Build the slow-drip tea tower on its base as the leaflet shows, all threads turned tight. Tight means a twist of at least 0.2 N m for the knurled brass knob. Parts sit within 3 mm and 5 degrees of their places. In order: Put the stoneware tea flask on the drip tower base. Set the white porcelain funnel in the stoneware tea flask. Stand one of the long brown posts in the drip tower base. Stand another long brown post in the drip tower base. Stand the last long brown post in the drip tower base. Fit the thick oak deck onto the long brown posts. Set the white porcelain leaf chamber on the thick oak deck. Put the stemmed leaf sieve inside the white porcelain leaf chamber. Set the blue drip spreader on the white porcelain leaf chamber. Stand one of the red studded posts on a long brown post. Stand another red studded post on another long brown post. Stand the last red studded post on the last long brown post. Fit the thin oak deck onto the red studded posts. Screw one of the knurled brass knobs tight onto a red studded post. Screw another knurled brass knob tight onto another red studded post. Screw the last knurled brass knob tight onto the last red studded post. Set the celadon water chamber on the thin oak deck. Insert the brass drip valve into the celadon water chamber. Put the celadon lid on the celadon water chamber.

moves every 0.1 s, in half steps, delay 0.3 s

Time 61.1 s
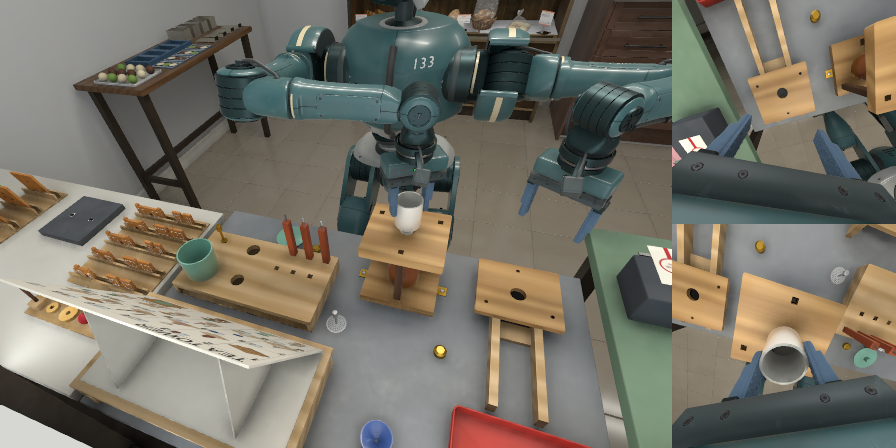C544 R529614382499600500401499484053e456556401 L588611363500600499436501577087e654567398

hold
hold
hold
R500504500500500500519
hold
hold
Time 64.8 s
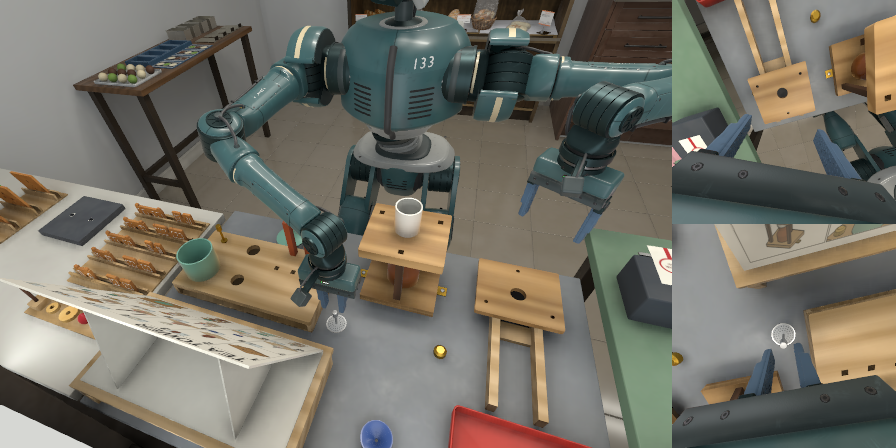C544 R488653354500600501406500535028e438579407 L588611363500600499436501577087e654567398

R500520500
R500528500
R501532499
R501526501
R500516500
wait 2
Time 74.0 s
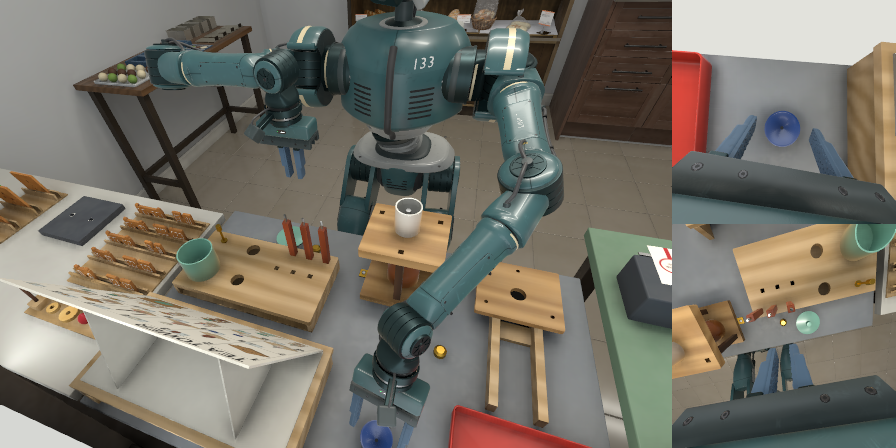C544 R471605406499600500406500535017e407557445 L504660295478591464414500551074e570584360

L500502500
L499510501
L500522503
L501534501
L500538500
L500530500
L499518501
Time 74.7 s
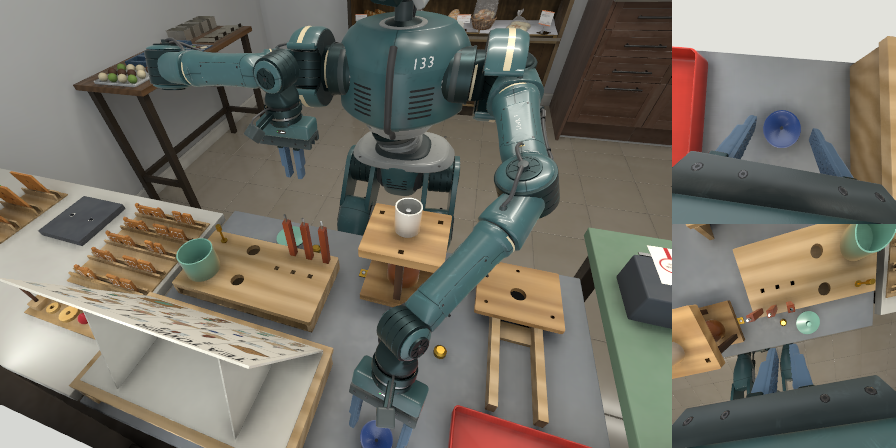C544 R471605406500600500406500535017e407557445 L504663295479591463414500551074e569585360

hold
hold
L501500499500500500470
hold
hold
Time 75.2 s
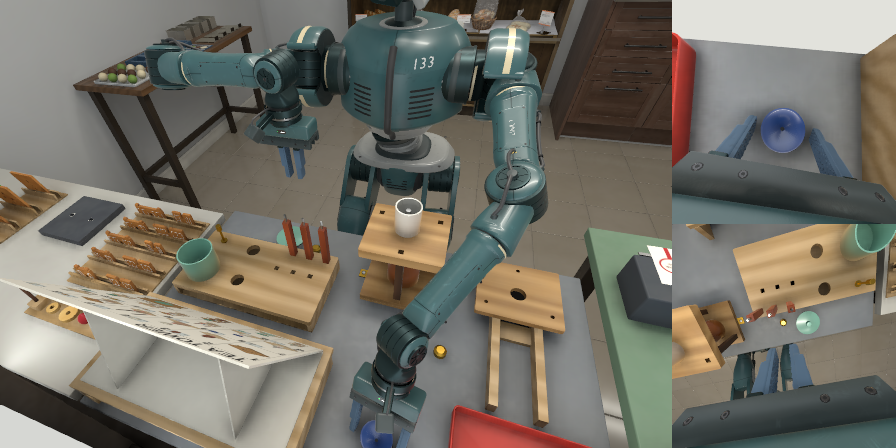C544 R471605406500600500406500535017e407557445 L504669295478591464414500551074e567590362

hold
hold
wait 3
L500486503
L503472509
L509454530500502500500
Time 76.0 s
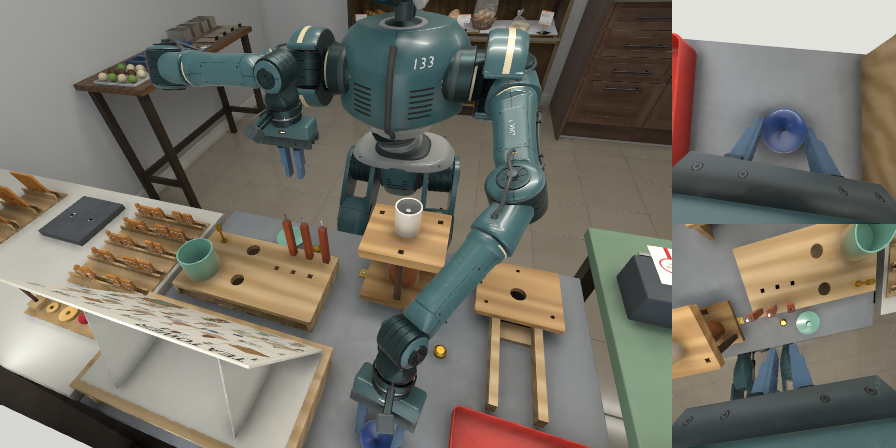C544 R471605406500600500406500535017e407557445 L504669295478591464414500551054e567590362

L517446556500506500500
L522432575500508500500e575420483
Re500500500 L525426587501508499500e571418490
L526422594501508499500e568426499
L526422594501510499500e566432506
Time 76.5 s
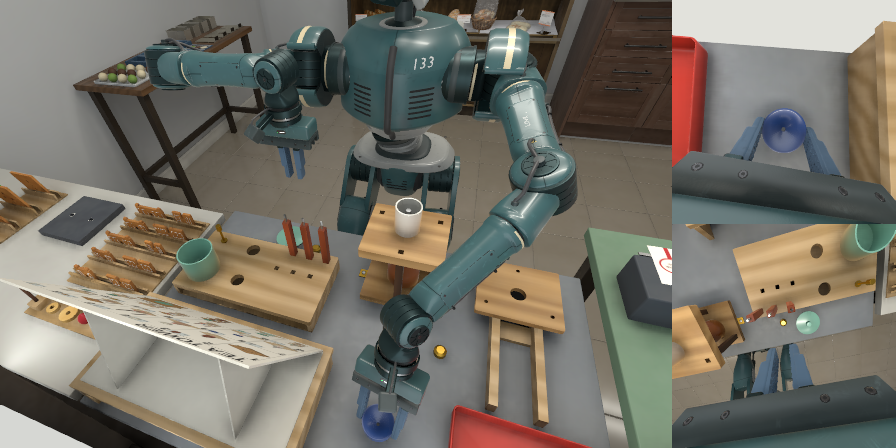C544 R471605406500600500406500535017e407557445 L506660301478590463415500552054e576581359

L528420593501510501500
L526420594503510500500
L525420592501510499500
L525420592501508499500
L526420594500508500500e541448522
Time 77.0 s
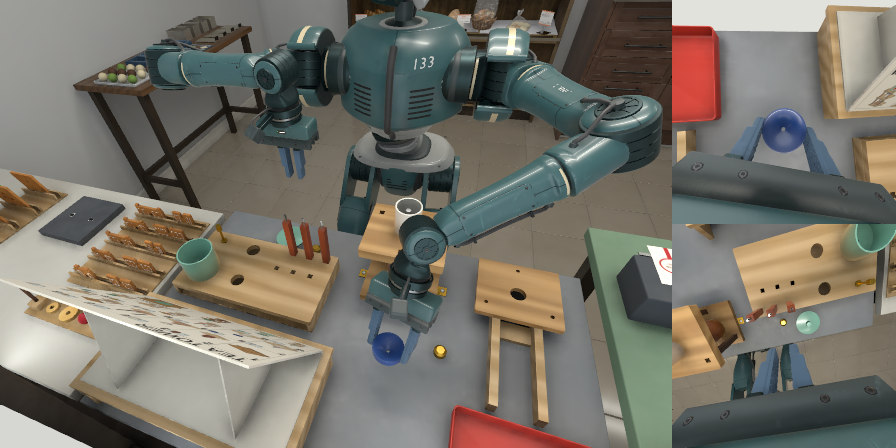C544 R471605406500600500406500535017e407557445 L512640325474590465419500559054e595562359

L528420593500510500500e536446526
L526422591501510499500
L524428585501508499500
L520442573501506499500
L517456561501506499500
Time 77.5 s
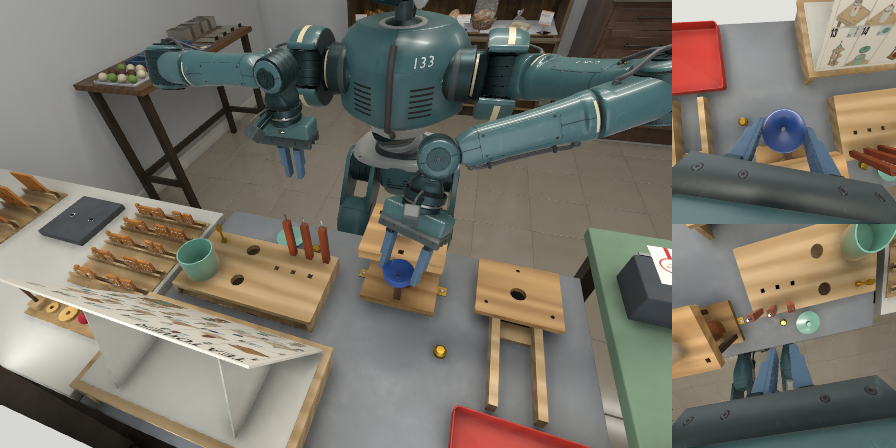C544 R471605406500600500406500535017e407557445 L519618350472590467425500566054e607548364

L518476563501508499500
L520492567500508500500e511484512
L517498561500506500500e504484510
L514500550500504500500e501488507
L509502533e499494501
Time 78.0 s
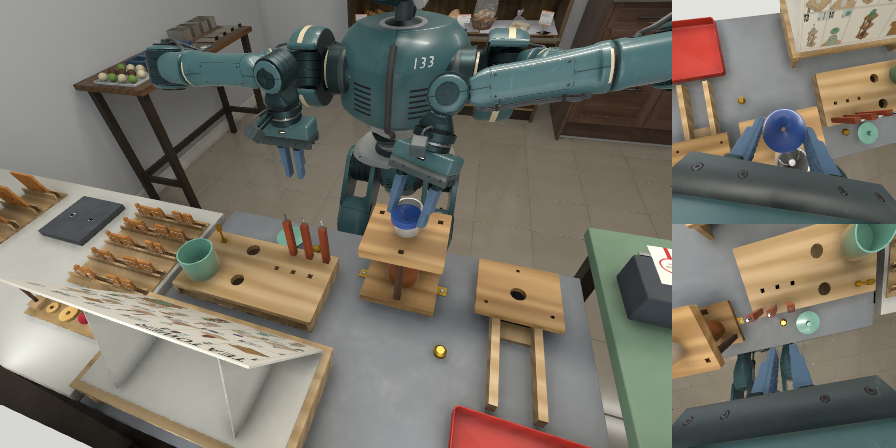C544 R471605406500600500406500535017e407557445 L525605369470591469429501571054e613541369

L504504518501502501500e500498500
L501504507
hold
L501502501
hold
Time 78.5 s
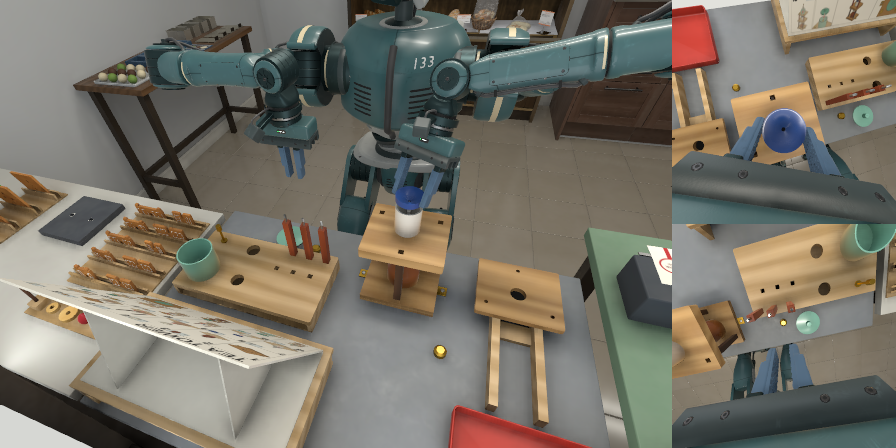C544 R471605406500600500406500535017e407556445 L528605381469590470432500573054e613538371

hold
hold
L500508500
L500516500
L500520500
L500518500
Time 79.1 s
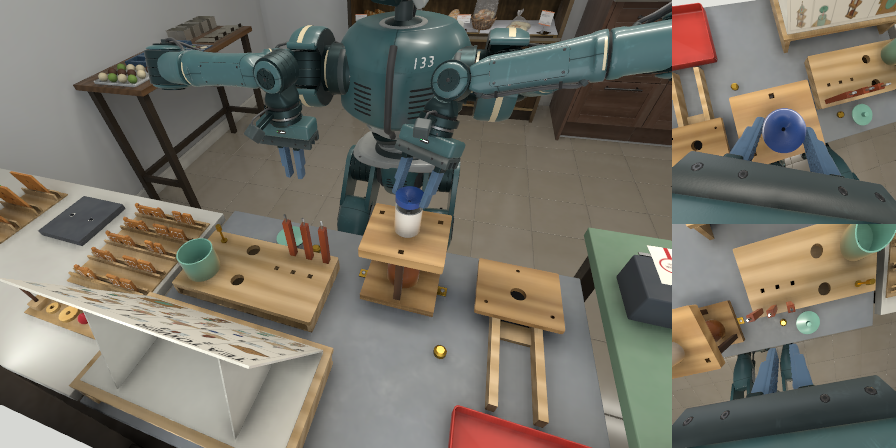C544 R471605406500600500406500535017e407557445 L528606381468590471432500573054e613539371

L500512500
hold
L500504500501500499500
hold
hold
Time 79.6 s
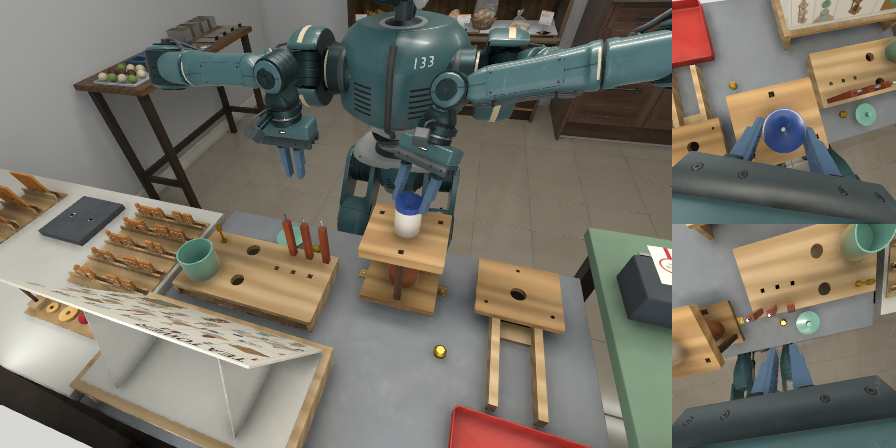C544 R471605406500600500406500535017e407557445 L528610381468590471432500573054e612540369

L500504500501500499520
hold
hold
hold
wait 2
R501500499 L500496500
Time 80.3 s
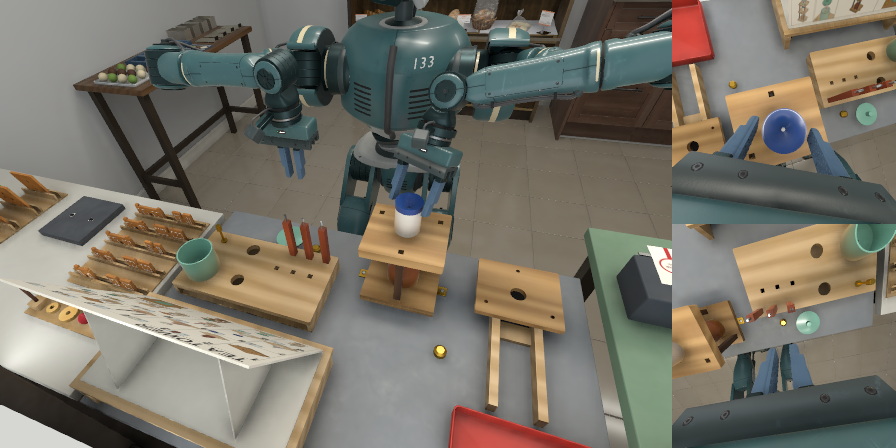C544 R471605406500600500406500535017e407557445 L528610381469591471432500573072e612541369

R504508493 L500484500
R512518483 L504466499
R522532471 L511442495
R532544461 L527424488501498499500
R536550454 L556430477510488493500e570496541
R536550454500500500510e529512444 L580450471521476488513e577512540
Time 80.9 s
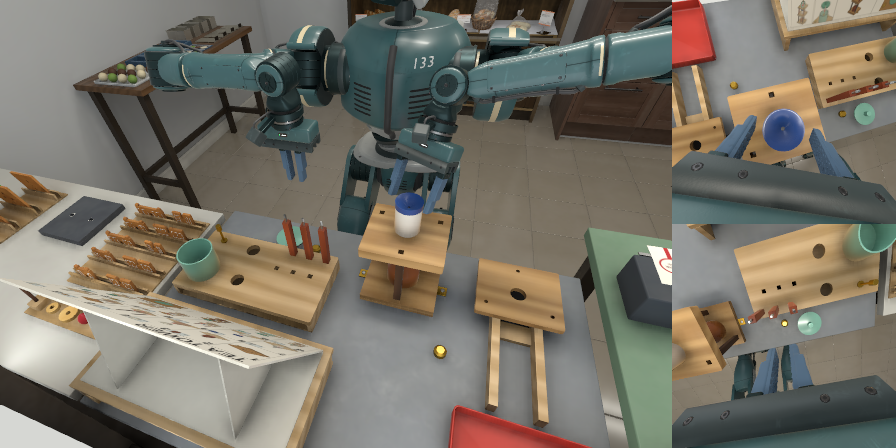C544 R472606404500600500406500535017e408557443 L528607381469591471432500573074e613539370

R529540461 L584476472524474488500e567526533
R520526472 L576498475521478488500e555532522
R512516486 L563526479516482490500e541536516
R506510492 L554552481513484490500
L556578480513484490500
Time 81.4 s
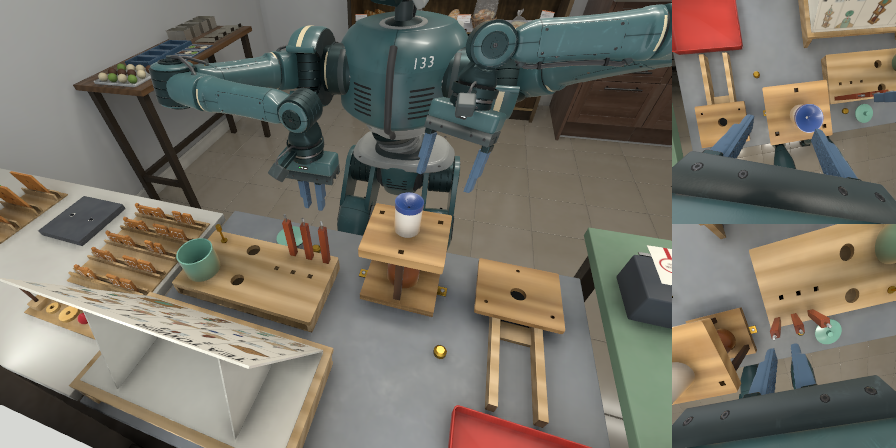C544 R481618393499600500406499535025e415560429 L544592376478595479423496563085e630540380

R501502499 L563596476513482488500
R501500499 L564608477512482489500
L558612480510484490500e527550513
L551616481509486492500e517544509
L547618483507488490500e510536502
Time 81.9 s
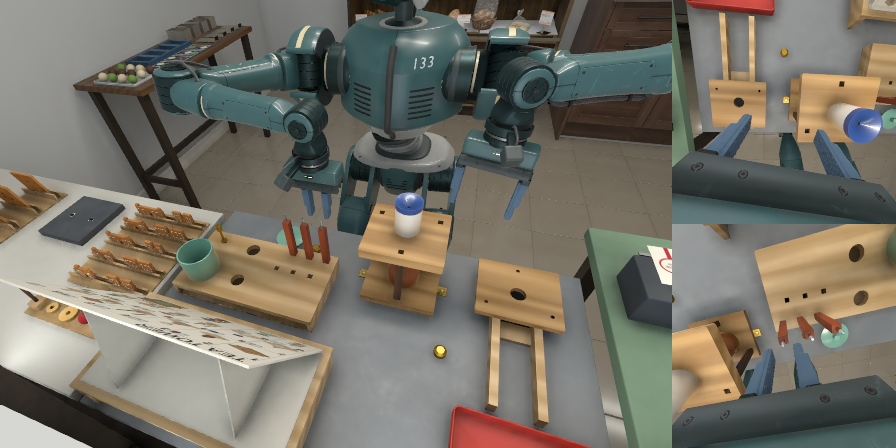C544 R483621391500600500406500535027e417562427 L560607370490599490413496549087e640553383

L540618487506490492500e500534494
L531610489506490494500e497538491
L519588493503494497500e493536490
L510564496e490522490
L503540497e493516493
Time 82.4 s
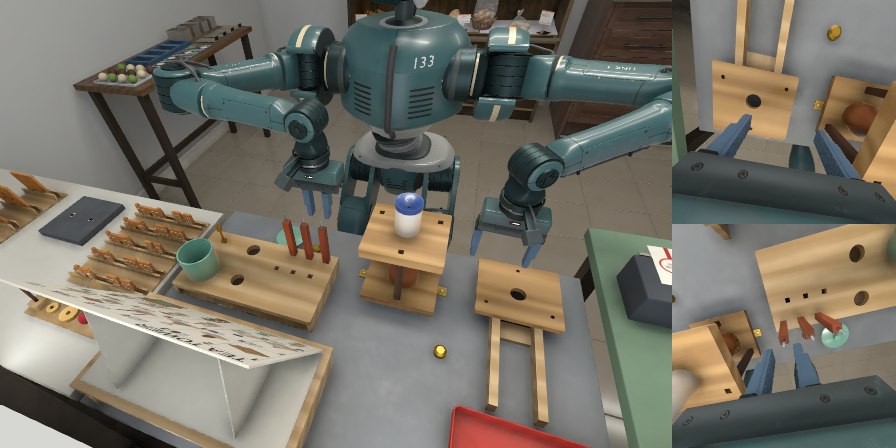C544 R483621391500600500406500535027e417562427 L574639365499600498407499538087e645564385

L500522500e497514497
L500510500e500510500
L500504500e500508500
L500502500
R500502500
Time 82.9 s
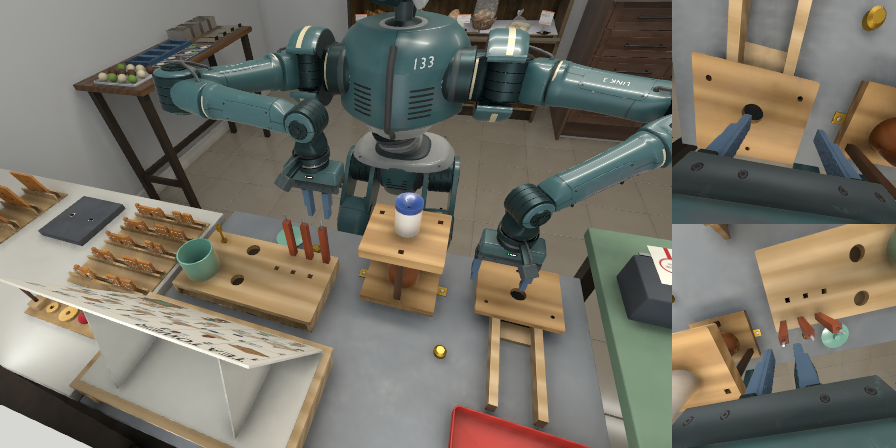C544 R483621391500600500406500535027e417562427 L576655364500600499406500535087e643571383

hold
hold
R500512500
R500528500
R500548500
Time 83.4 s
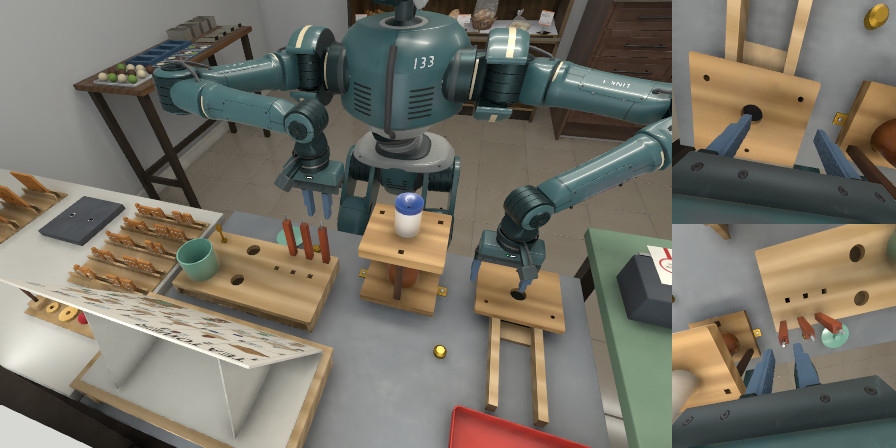C544 R483621391500600500406500535027e417562427 L576655364500600499406500535087e643572383

R500560500
R500562500
R500554500
R500538500
R501522499
